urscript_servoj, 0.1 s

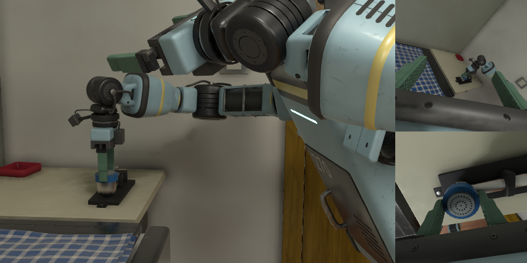R joints 106 53 -70 87 -98 99 41, 561 -368 921, 0 0 -100, -16 -99 0, 56. L joints 42 96 12 129 -36 23 -6, 447 242 1247, 59 -80 -7, -71 -56 42, 110. Torso joints 389. Base. Camera 447 976 1248, -8 -98 -16, -100 8 0
servoj([1.8469, 0.9277, -1.2226, 1.5152, -1.7136, 1.7345, 0.7130]) # right
rq_move(125) # right
servoj([0.7246, 1.6756, 0.2138, 2.2446, -0.6350, 0.4038, -0.1037]) # left
rq_move(0) # left
set_torso([0.389])
set_base([0.000, 0.000, 0.0000])

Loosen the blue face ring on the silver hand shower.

servoj([1.8603, 0.9220, -1.2326, 1.5104, -1.7112, 1.7467, 0.2878]) # right
rq_move(167) # right
servoj([0.7352, 1.6706, 0.2057, 2.2449, -0.6432, 0.4078, -0.0970]) # left
